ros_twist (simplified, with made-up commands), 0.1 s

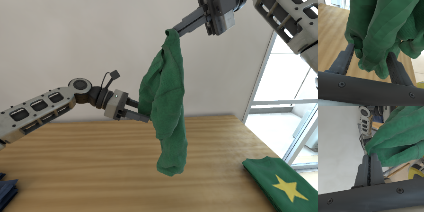R 487 -87 557, -14 86 -50, 8 -49 -87, 2. L 530 4 310, -1 -91 -41, -100 1 0, 59. Base. Head -5 28. Camera 131 -8 549, 88 -8 -47, -9 -100 0

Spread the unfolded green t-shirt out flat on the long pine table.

right_twist: {linear: {x: 0.000, y: 0.000, z: 0.000}, angular: {x: 0.00, y: 0.00, z: 0.00}}
right_gripper: {position: 0.001}
left_twist: {linear: {x: 0.000, y: 0.000, z: 0.000}, angular: {x: 0.00, y: 0.00, z: 0.00}}
left_gripper: {position: 0.059}
cmd_vel: {linear: {x: 0.000, y: 0.000}, angular: {z: 0.00}}
head: {pan: 0.00, tilt: 0.00}
